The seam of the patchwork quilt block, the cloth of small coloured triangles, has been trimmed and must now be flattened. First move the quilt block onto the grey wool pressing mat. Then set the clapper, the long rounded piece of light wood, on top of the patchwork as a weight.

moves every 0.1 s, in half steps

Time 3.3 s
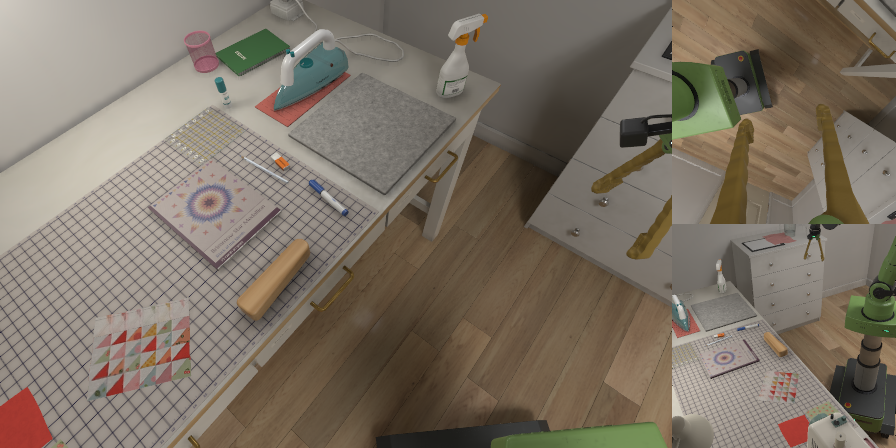C558 R594621324500600500490500600096e589524189

R503500500
R489502499
R467506499
R439512494
R415518493500498500500
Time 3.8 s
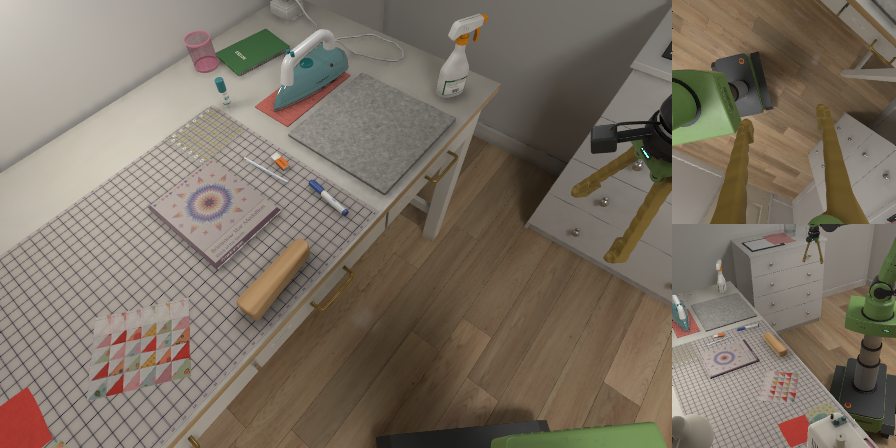C558 R584623323501600500490500600096e590524188

R400520491
R392522490500498503500
R390522491
R390522491
R390522491498498504500
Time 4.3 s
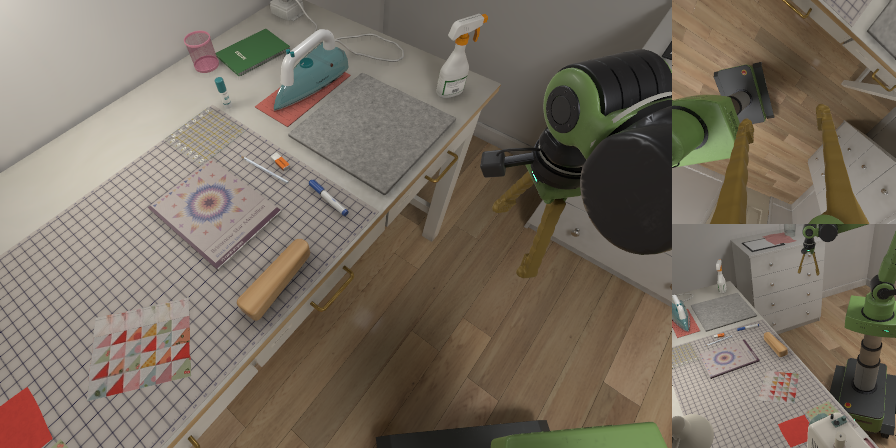C558 R555628320502600500489500599096e597523192

R390522488500496506500
R389522490
R389522490500498503500
R389522493500498503500
R389522490498496504500
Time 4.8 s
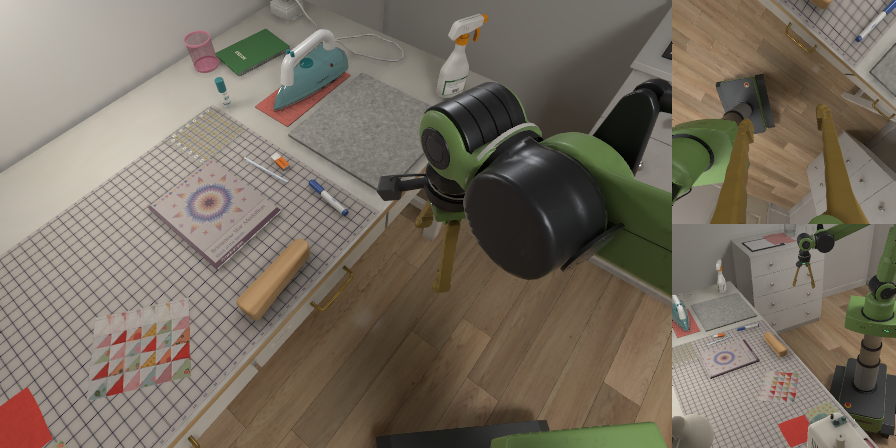C558 R526634318502600501486499599096e597522204

R390522488
R390522491498498504500
R387522491
R389522490498496504500
R389522490
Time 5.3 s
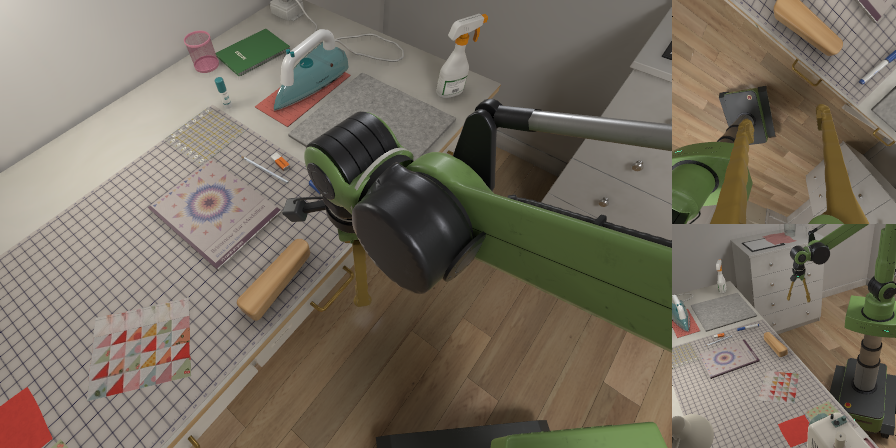C558 R497641315501600500484500599096e588521218

R387522491500498503500
R387522491500498503500
R390522491500496503500
R390522491
R389522490498498504500
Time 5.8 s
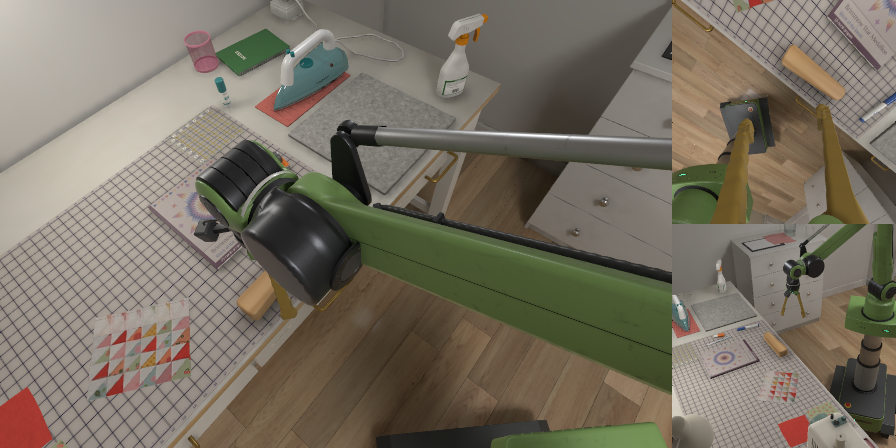C558 R467647312501600501482499598096e571524231

R387522491498498504500
R390520491
R389520493500498503500
R387522491498496501500
R389522490
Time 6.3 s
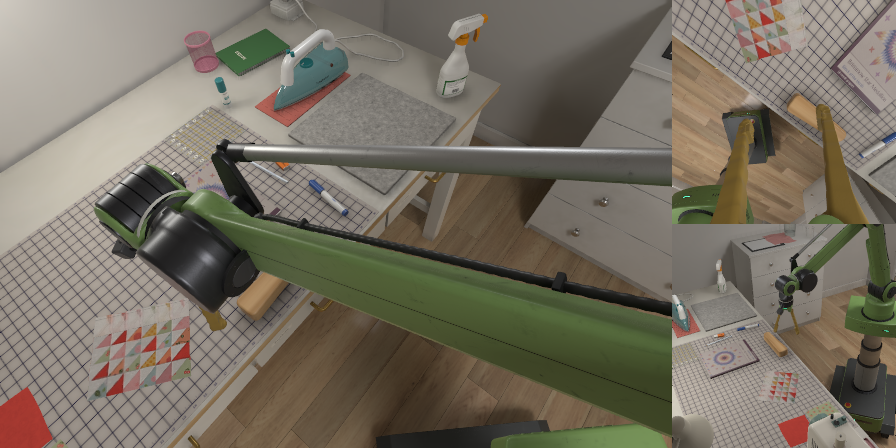C558 R437653309501600500479500598096e551530241

R390522491500498503500
R393524491
R393528491500498503500
R396538492
R400546491500498503500
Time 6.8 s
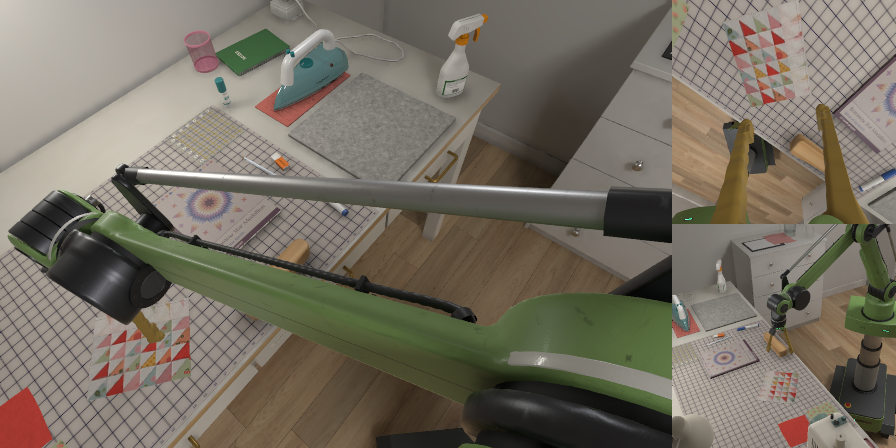C558 R411660307501600500478500598096e530542247

R407560493
R417572492
R432580495
R448584497
R463574497
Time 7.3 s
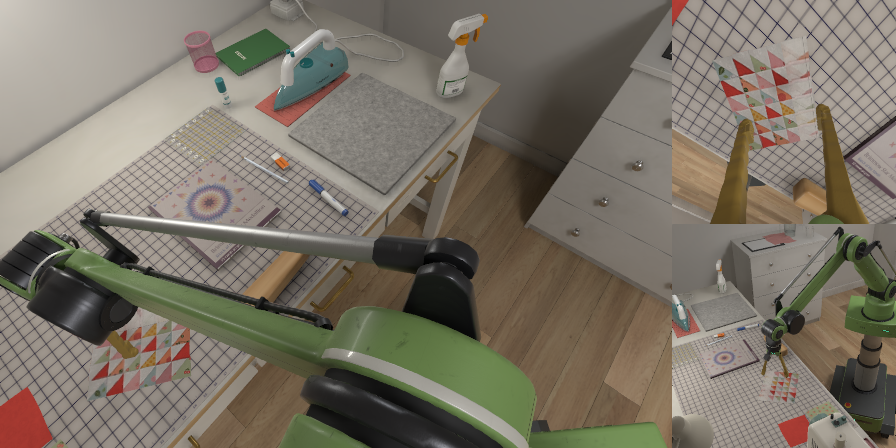C558 R389682305500600500477500597096e511558252

R477558498
R492532499
R498512501
hold
R503496500500498500500
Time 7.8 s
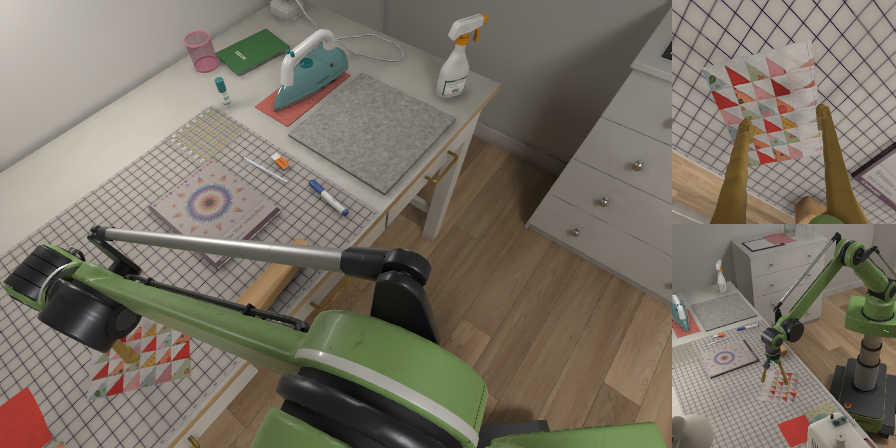C558 R387688304500600500477500597096e506563253

hold
hold
R503506497
R508522491
R509530489500498500500
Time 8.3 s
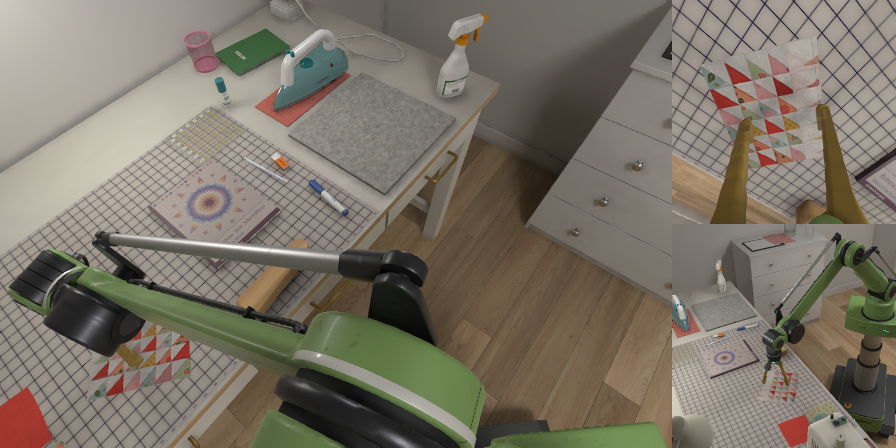C558 R388691303500600500477500597096e506563253

R508528494
R505518496
hold
hold
hold
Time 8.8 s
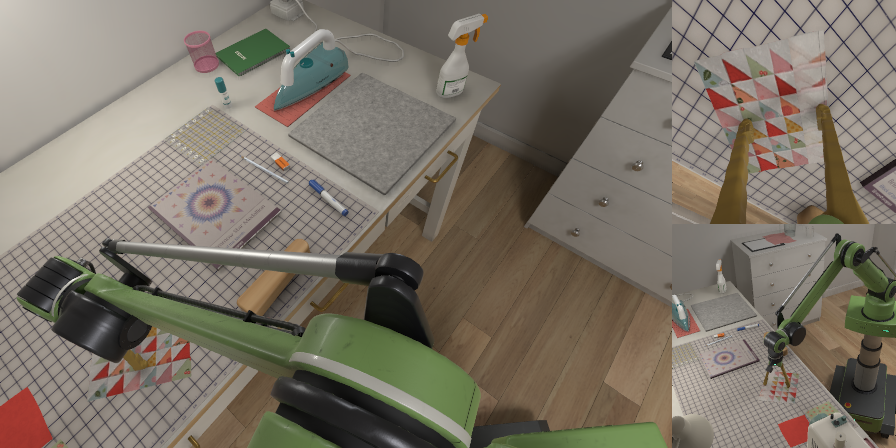C558 R388694302500600500476500597096e505563253

hold
R501506502500500500484
R501504502
R500502500500500500468
R500502500
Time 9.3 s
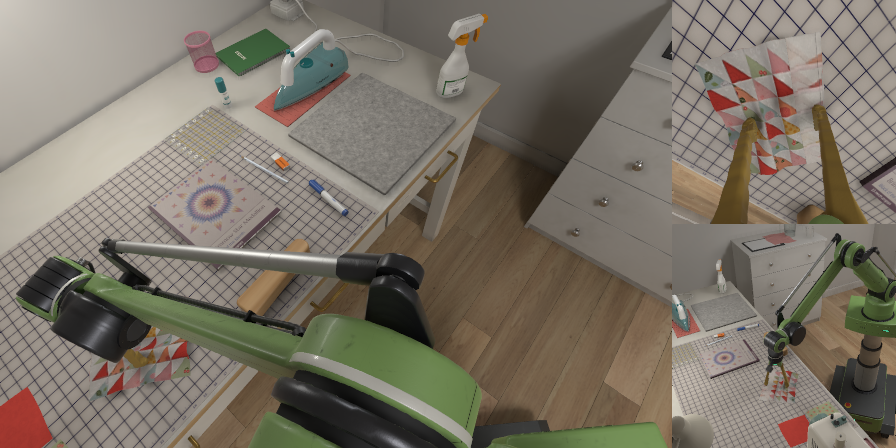C558 R388693302500600500476500597081e505563253

R500502500
R501504502
hold
R501504502
R501502502498500501483
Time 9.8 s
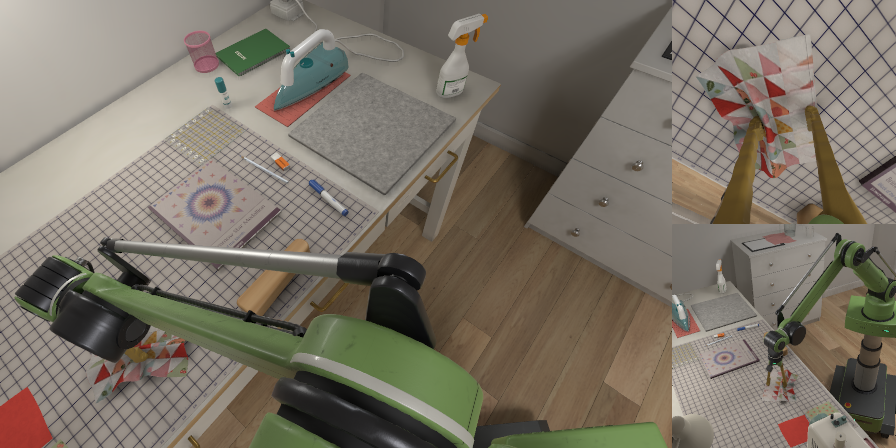C558 R388693302500600501476499597065e505563253

hold
hold
R502502499
hold
hold
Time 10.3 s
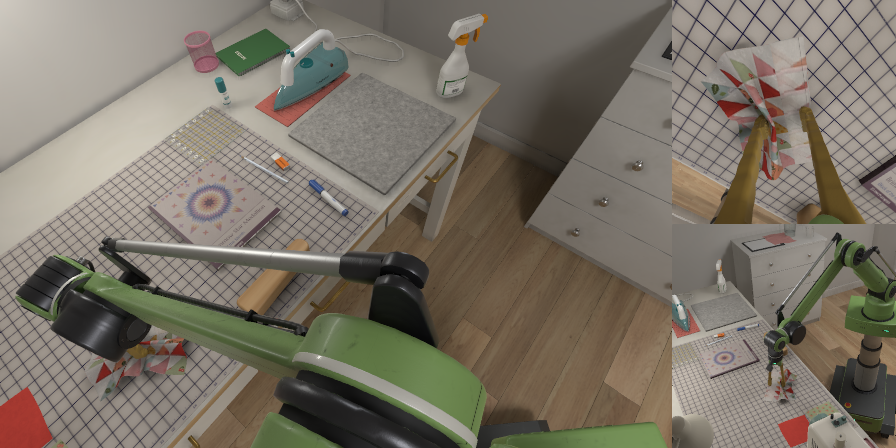C558 R389693302499600500476499597048e506563253

R500502500499500498483
hold
hold
hold
R502502499500500500483
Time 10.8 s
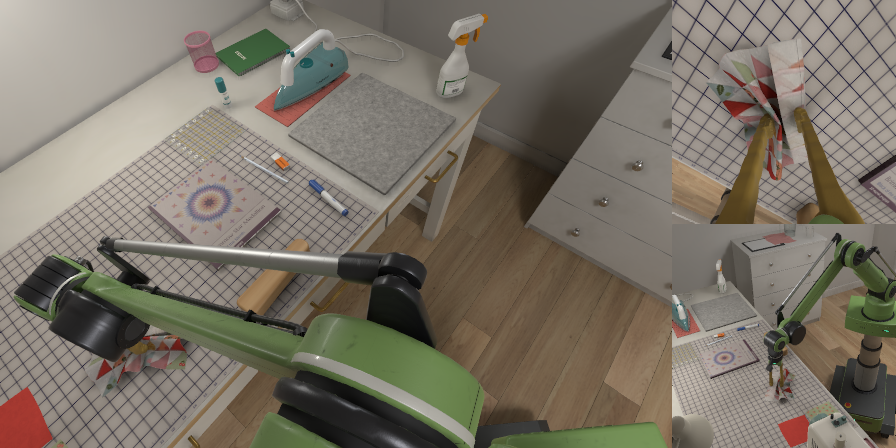C558 R388692302500600501476499597030e506563253

hold
hold
hold
R501502502497500500483
hold
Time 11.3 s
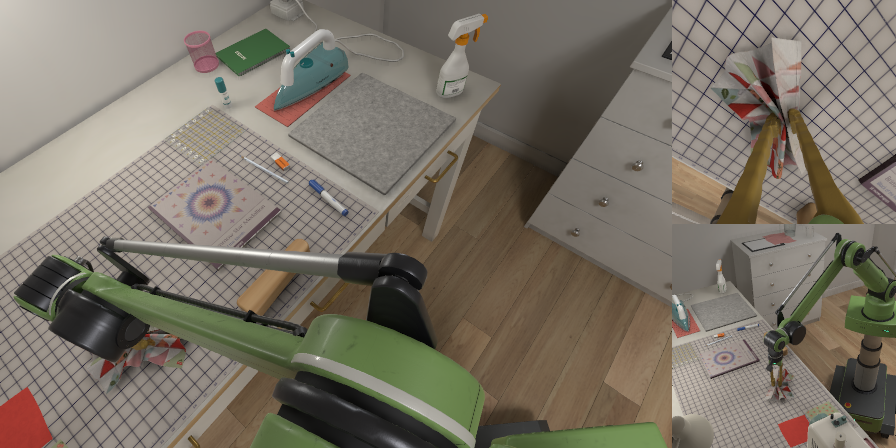C558 R389692303500600500476500597009e506563253

hold
R502502499500500500500
hold
hold
hold
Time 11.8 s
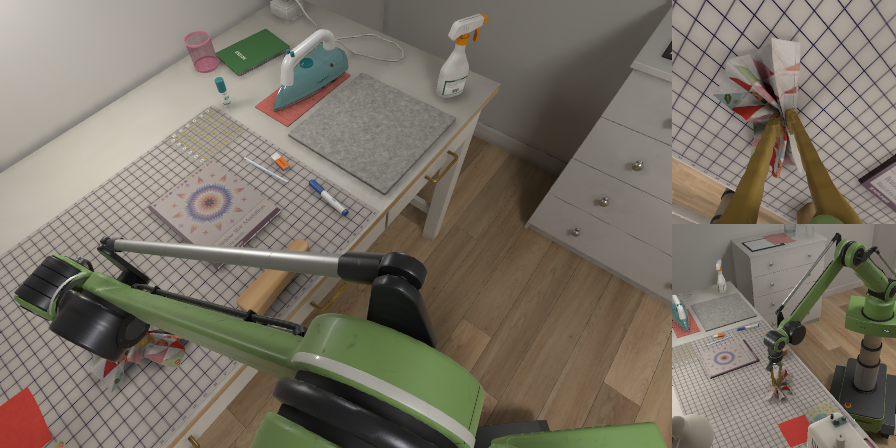C558 R389693302500600500476500597002e506563253

hold
hold
hold
R502482499
R502462499
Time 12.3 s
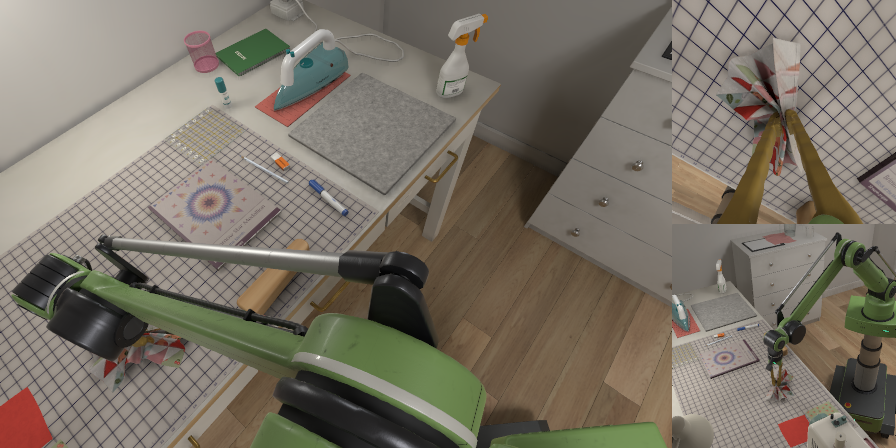C558 R388690302500600500476500597002e506562253

R502438499
R501420502
R504404505
R509400508
R518402518
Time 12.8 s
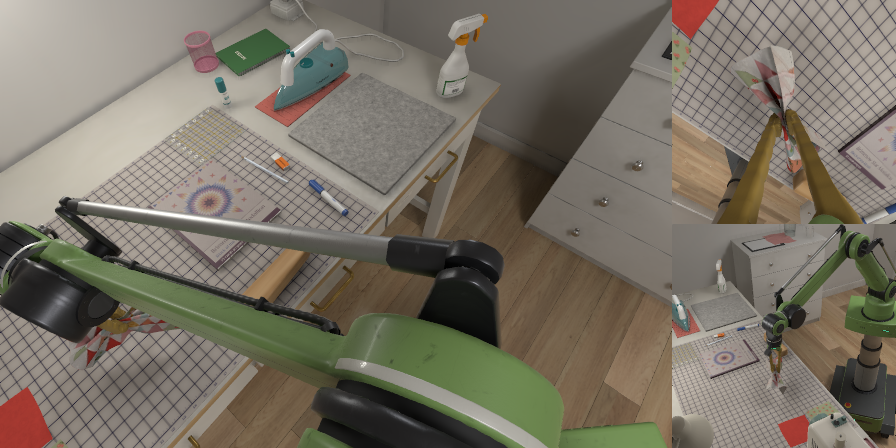C558 R389668303500600500476500597002e513555250

R526412528
R531432534
R529454528
R518476518
hold
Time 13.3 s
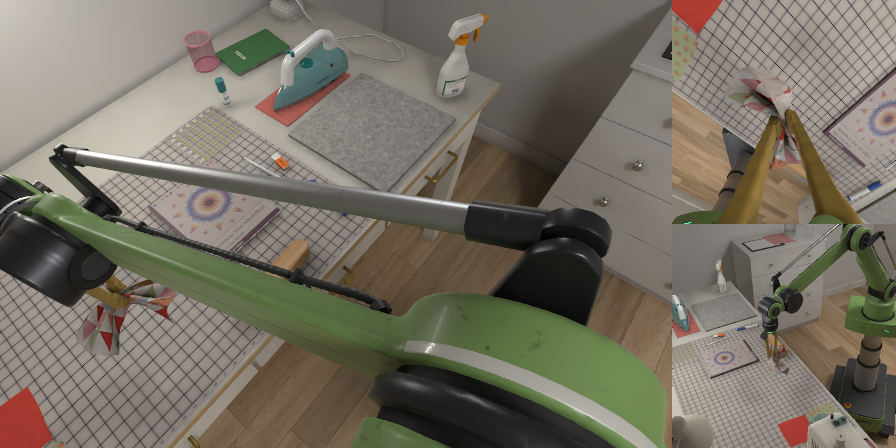C558 R395655310500600500476500597002e520549250

hold
hold
hold
hold
R503496500
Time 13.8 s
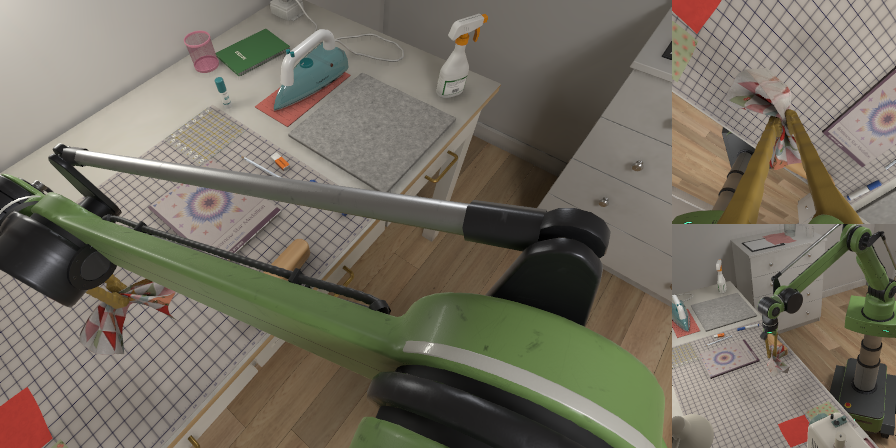C558 R395656310500600500476500597002e520549250

hold
R506496500
hold
hold
hold
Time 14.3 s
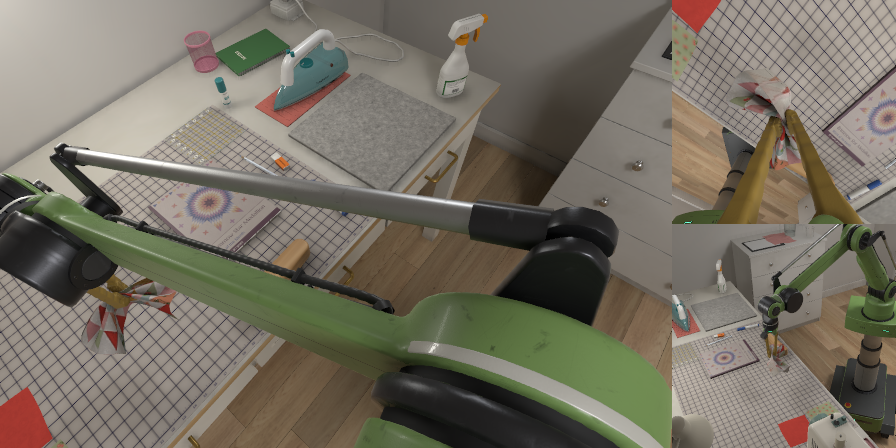C558 R396655310500600500476500597002e521549250

R500498500
hold
hold
hold
hold
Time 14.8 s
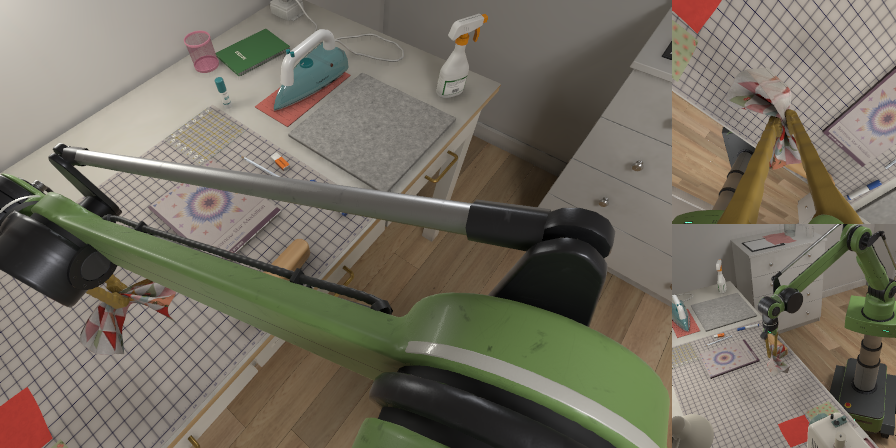C558 R395655310500600500476500597002e520549250

hold
hold
hold
hold
R519498516
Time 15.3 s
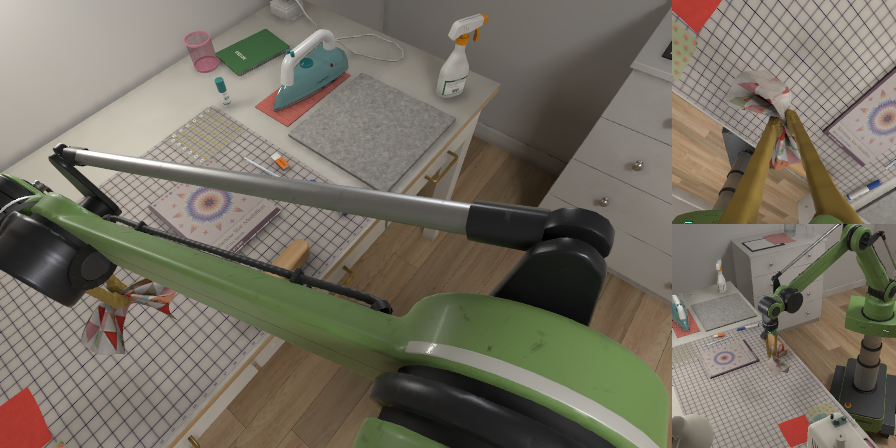C558 R396655310500600500476500597002e520549250

R535498535
R555498555
R568498568
R576498577
R582498580
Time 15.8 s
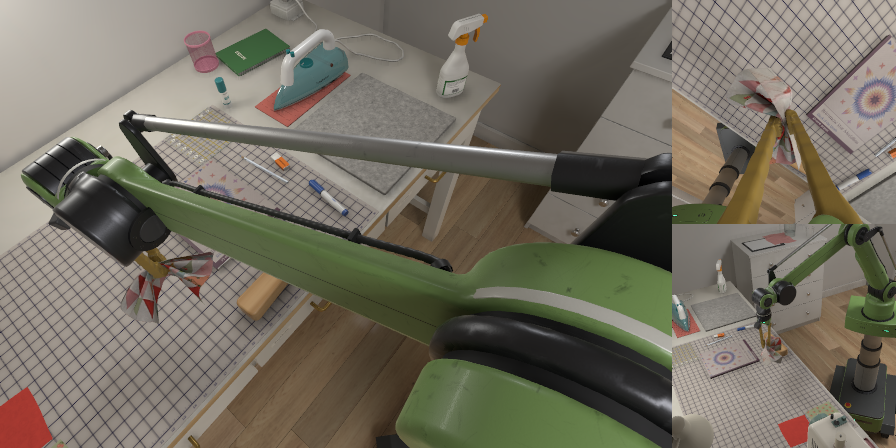C558 R409655324500600500476500597002e527546255

R581500583
R580500582
R580500579
R582500580
R583498582
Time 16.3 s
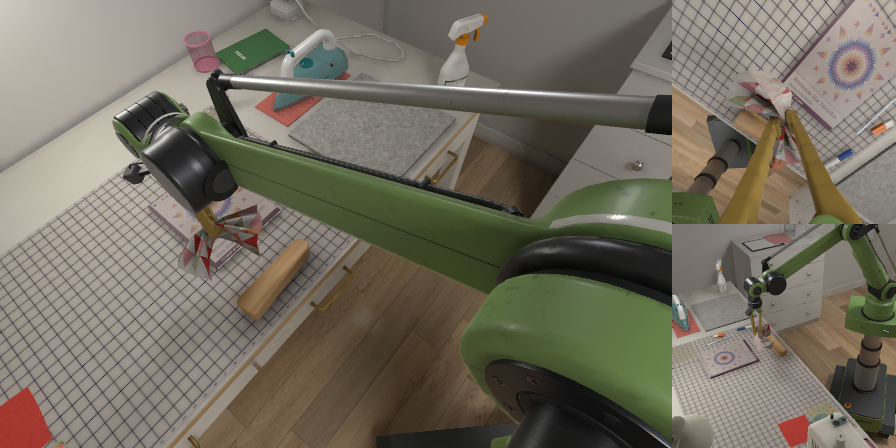C558 R432656347500600500476500597002e536544261

R580498582
R582500580
R582500580
R582500580
R580500582
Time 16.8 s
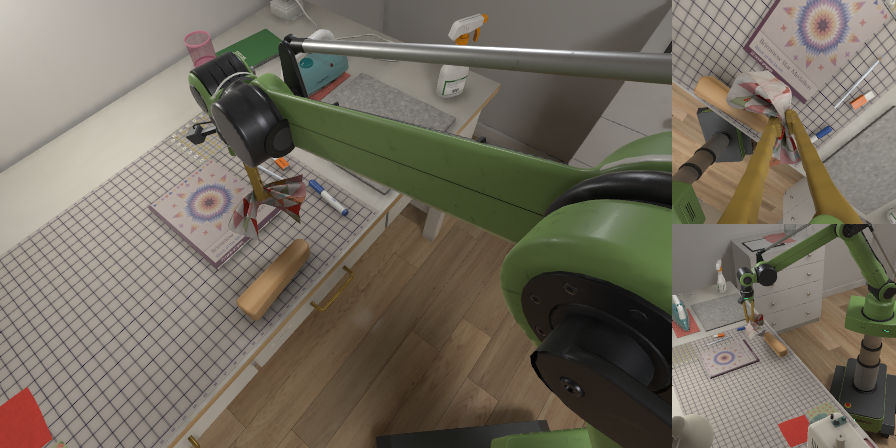C558 R453656369500600500476500597002e543544269

R580500582
R582500580
R582500580503500500500
R583500582504500499500
R582500580504500499500
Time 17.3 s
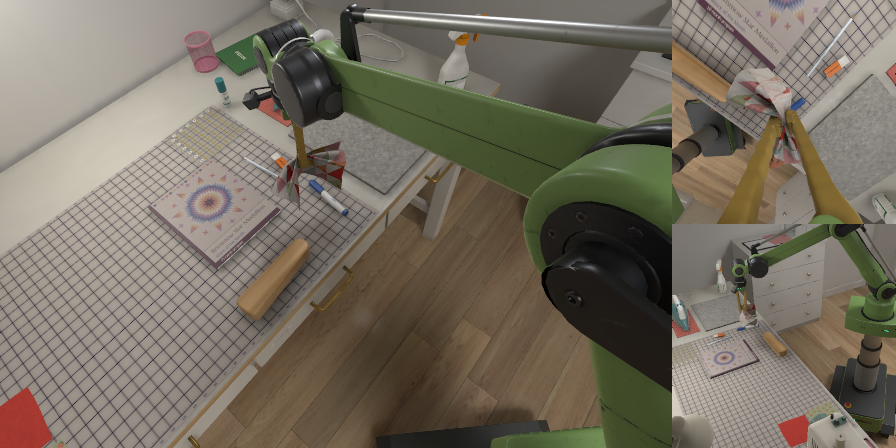C558 R473657390500600501476499597002e550546278

R582500580506500500500
R580500582
R580500582506500500500
R580502582
R583500579504500499500
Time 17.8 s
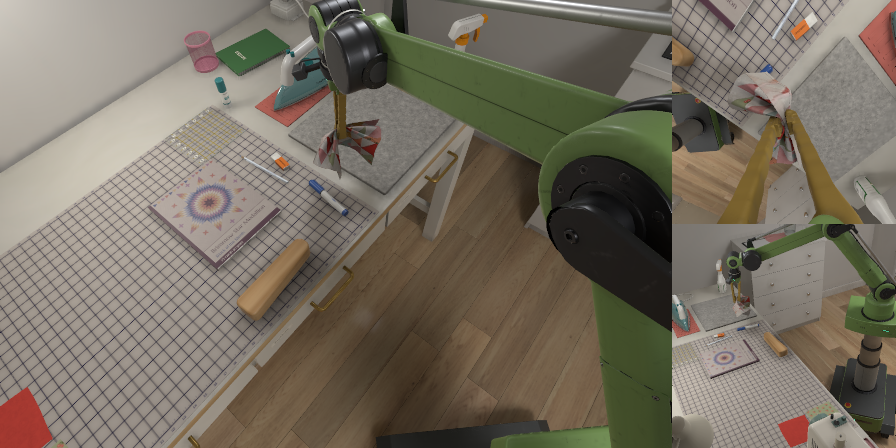C558 R494657411499600504476496597002e556551288

R583502582506502500500
R579504583
R574508584506500500500
R567518588
R549532592506500500500
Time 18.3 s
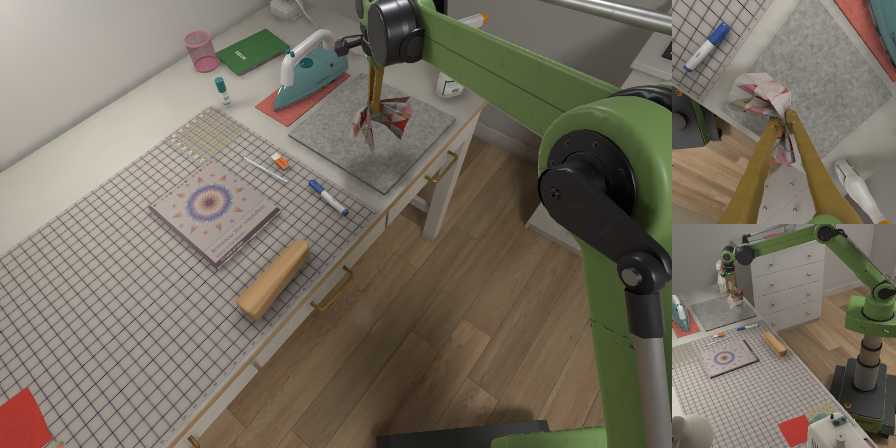C558 R512660434498600507476493597002e562559300

R529548593
R507562589506500500500
R492566580
R486562570
R487554561504500502500
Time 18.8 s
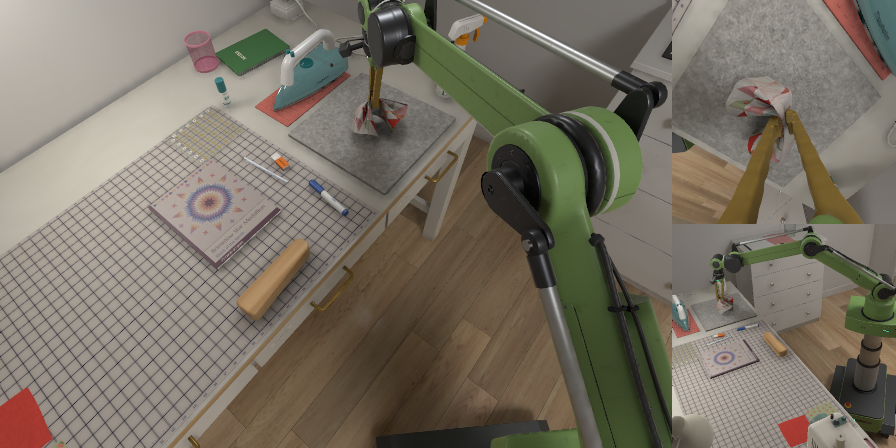C558 R512676455498600509476491597002e560582317

R489546554
R489540552
R489540552
R491538547
R493534541
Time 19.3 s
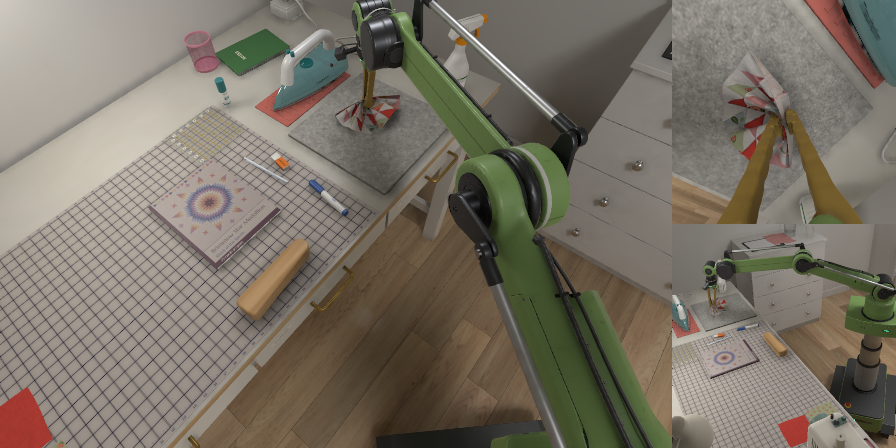C558 R509687468498599510476490597002e557606328

R494530534
R497520518
hold
hold
R503504500500500500500
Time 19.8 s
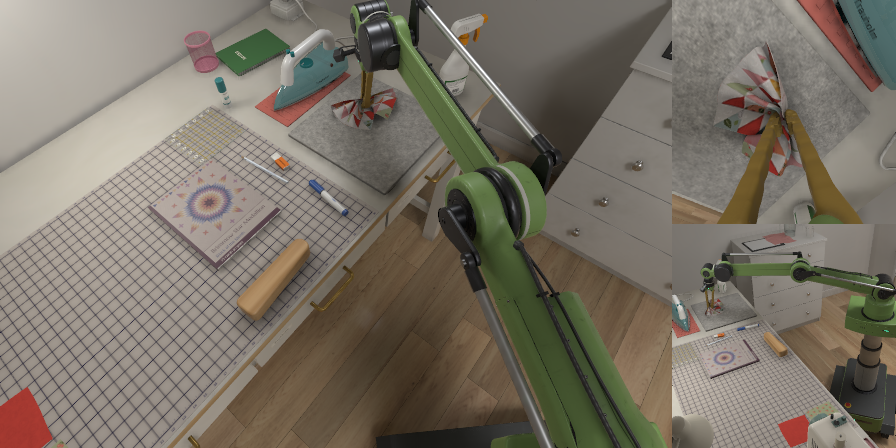C558 R508690472498599510476489596002e556620332

hold
hold
hold
hold
hold
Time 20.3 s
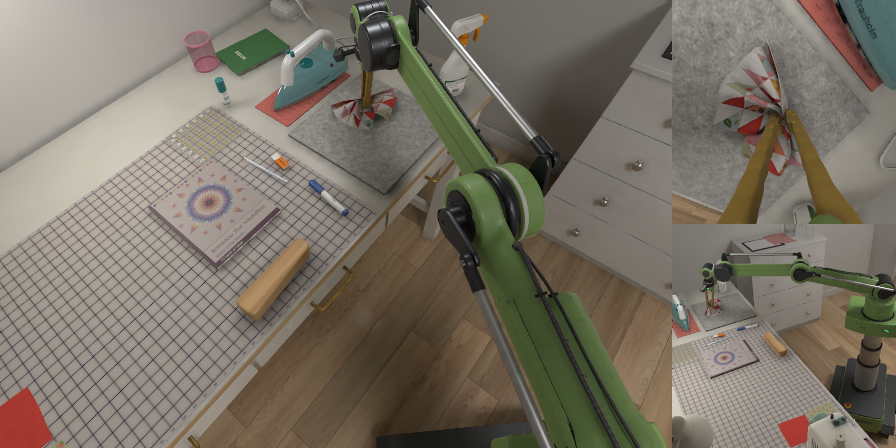C558 R508690472498599510476490596002e556621332

R503502500500500500513
R502502496
R504502489500500500527
R505500485
R507500484500500500532
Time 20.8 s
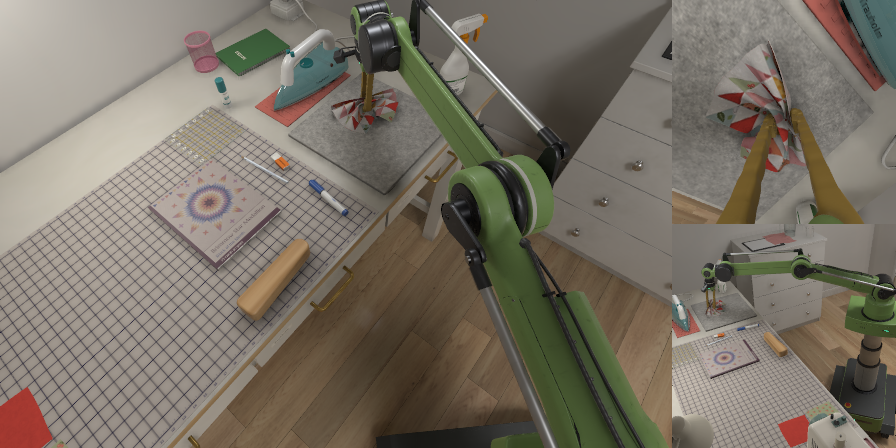C558 R508689470498599510476490596023e556615331

R507500484
R506502482500500500528
R506502482
R506502482500500500523
R507502484
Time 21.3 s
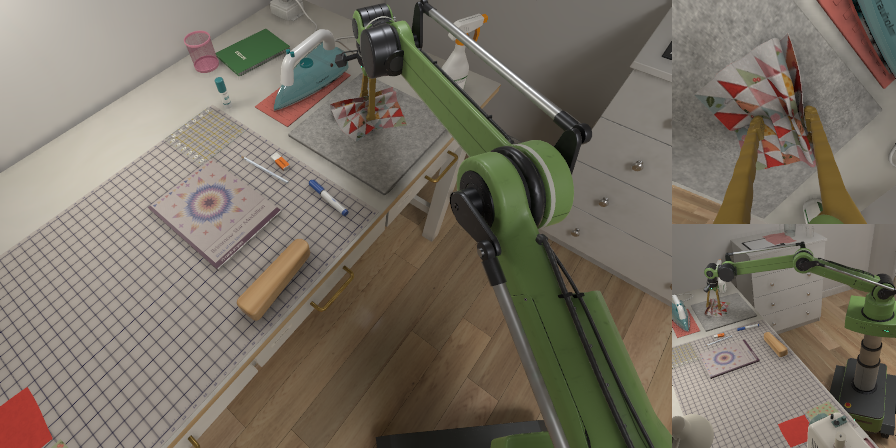C558 R509689466498599510476489597066e557604327

R507502484500500500521
R506502482
R506502482500500500523
R504502483
R505502485
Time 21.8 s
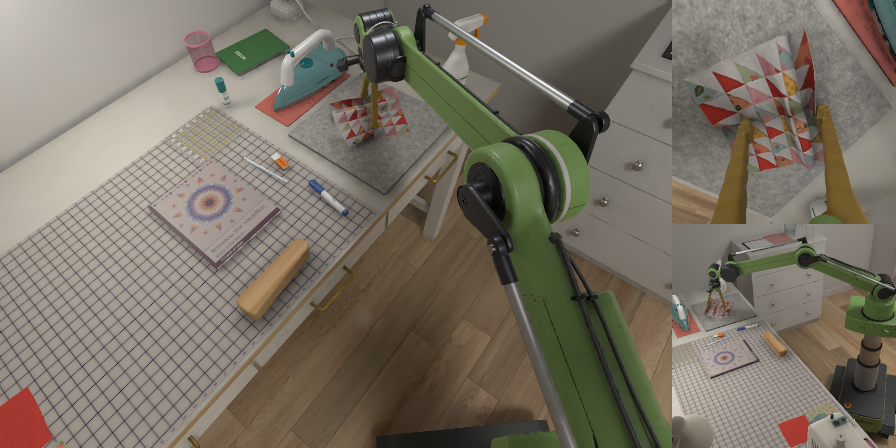C558 R510690462498599510476490597096e557597325

R507500481
R509500474
R509502471
R508502469
R507502478
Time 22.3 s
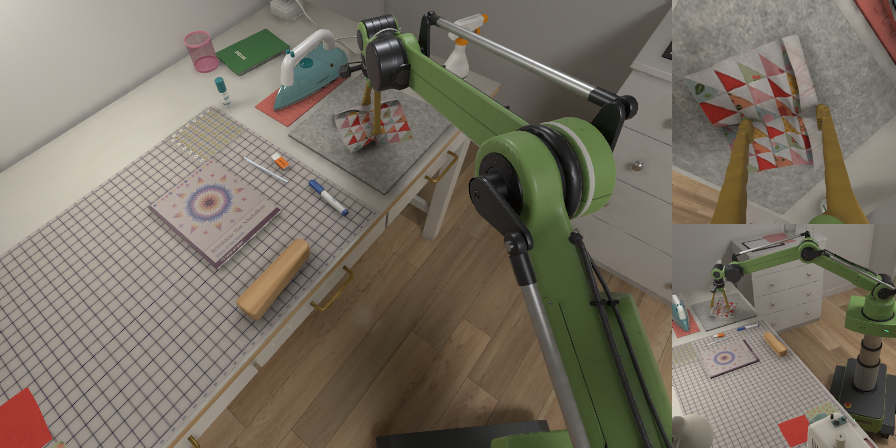C558 R512690455498599510476490597096e558589321

R505502488
hold
hold
hold
R503480500
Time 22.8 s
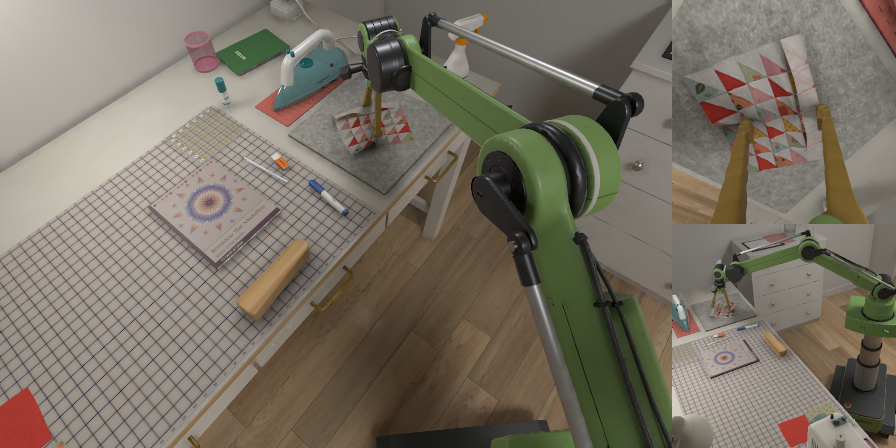C558 R512690454498600510476490597096e559587320

R503460500
R503448500
R501448502
R503466500
R502486499
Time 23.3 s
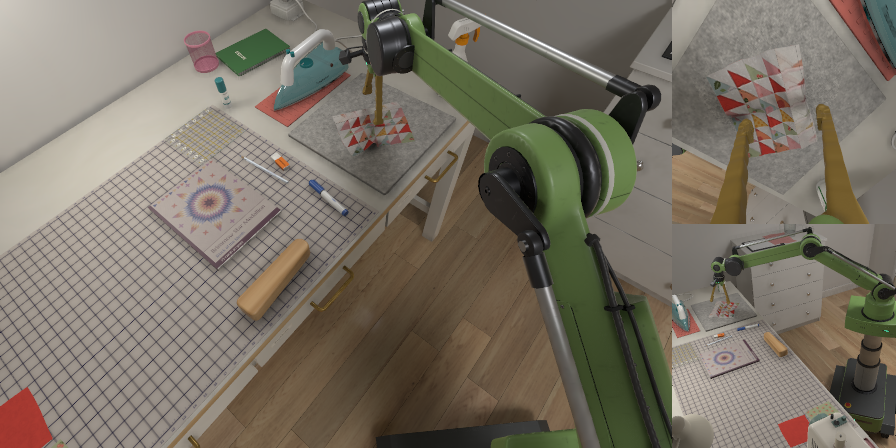C558 R512679454498599510476490597096e559583318

hold
hold
R489500491
R475502480501500502500
R461504470
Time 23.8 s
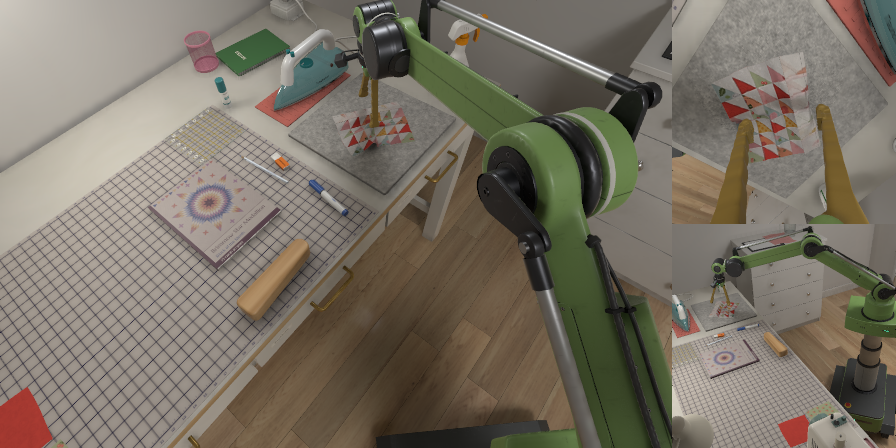C558 R508680451497599511476489596096e558582317

R457504465503500500500
R456508467504500502500
R459510467
R467524473501500502500
R477538483501500502500
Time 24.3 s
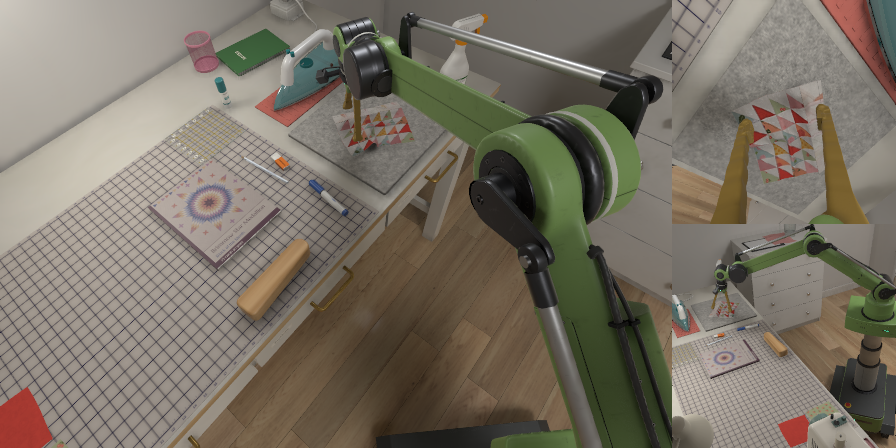C558 R498684444497599514476486596096e554576312

R489540491
R496530495
R500518500
hold
hold
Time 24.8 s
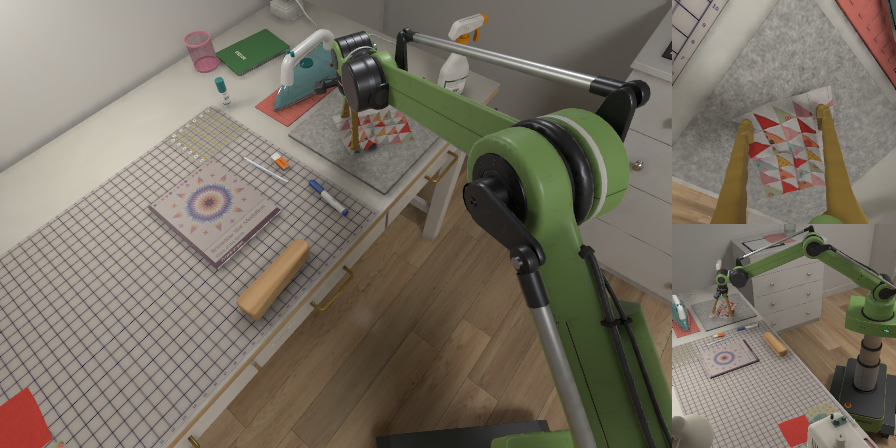C558 R497689443496599513476486596096e553578312

hold
hold
R496500498
R489502496
R483502496
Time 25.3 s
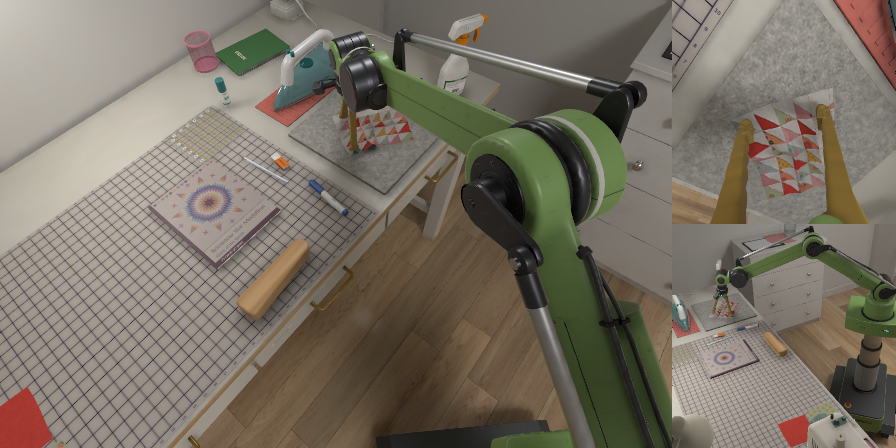C558 R495689442496599513476486596096e552578312

R480500496
R480500496
R480502496
R487502498
hold
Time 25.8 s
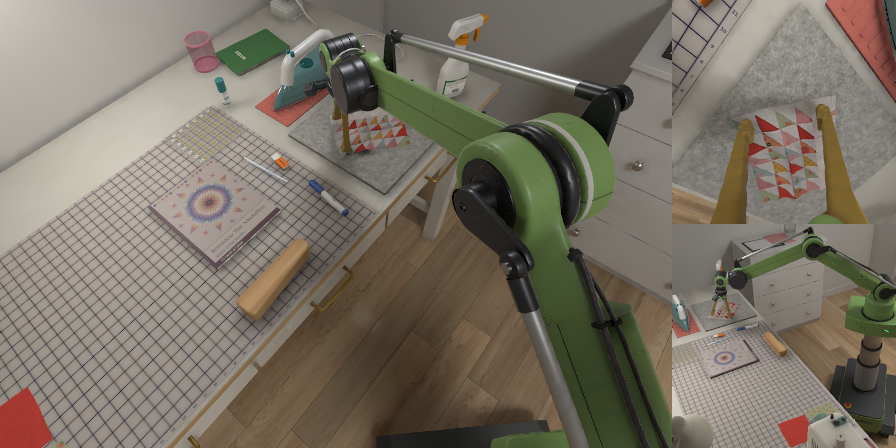C558 R491690441497599513476487596096e550579312

hold
hold
hold
hold
hold
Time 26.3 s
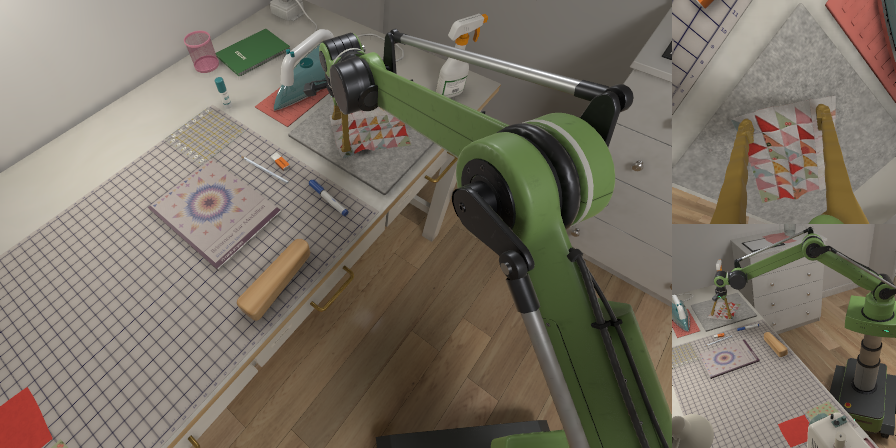C558 R491690441497599513476487596096e550579312

R500502500
hold
hold
hold
R502496499500500500500
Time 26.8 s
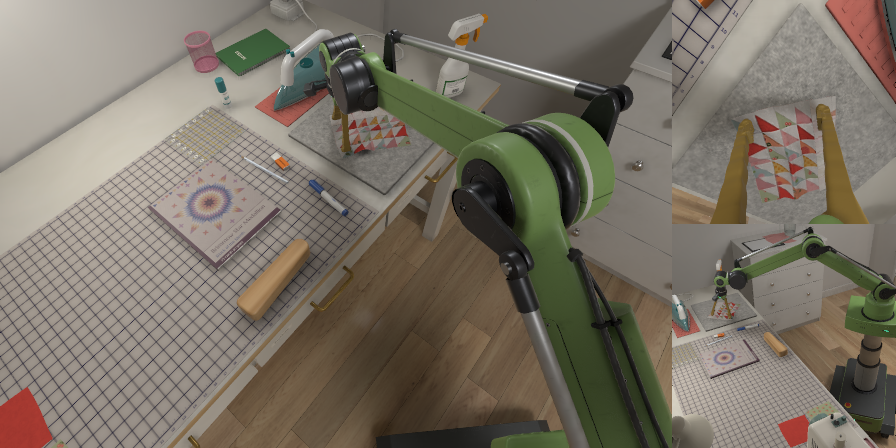C558 R491689441497599513476487596096e550579312

R500478500501500502500
R500456500
R502428496
R498412488500500500500
R490410464496496498500
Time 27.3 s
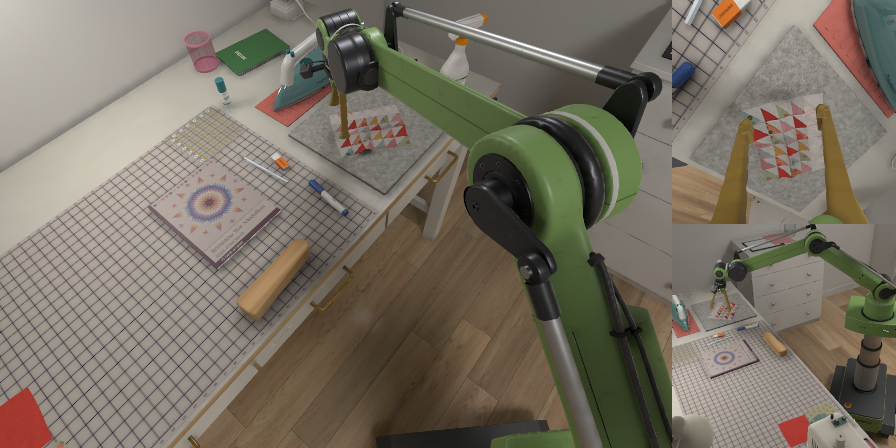C558 R490674439496599513476487596096e551573308

R481424437496492498500
R471452414495488497500
R470476400495484497482
R464492396495480497500
R466498395493480498500
